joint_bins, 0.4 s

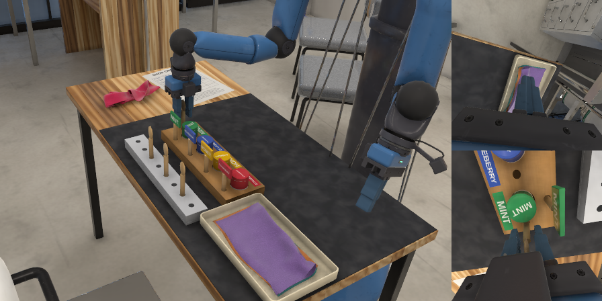R joints 8 4 100 0 -104 -95, 453 -267 84, 0 0 -100, 100 -4 0, 27. L joints 33 -7 127 10 -98 -112, 412 384 188, 40 6 -91, 90 12 41, 0. Torso joints 687. Base. Camera 1084 809 790, -50 -67 -56, -82 57 6

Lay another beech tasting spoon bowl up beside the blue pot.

127 128 133 128 122 129 73 128 128 128 128 128 128 0 128 128 128 128
